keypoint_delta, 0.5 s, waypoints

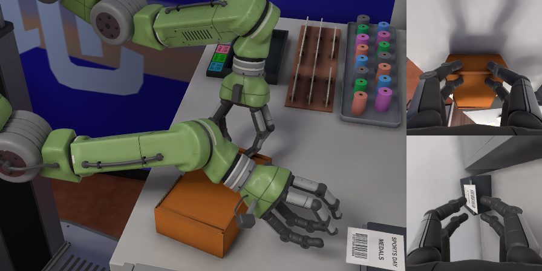R 193 706 623, 84 42 -34, -39 91 17, 24, tips 18 -21 146, 18 19 147, -18 20 147, -18 -20 147. L 64 731 862, -10 96 -27, 89 -4 -46, 44, tips 18 30 147, 18 -30 147, -18 -29 146, -18 29 146. Base. Camera 805, 0 63 77, 100 1 0

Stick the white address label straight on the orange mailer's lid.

R512518497502496498499504500t500500500i500501500m500501500r500499500 L499501499497500503505499499t500500500i500500499m500499500r500501500 B500500500
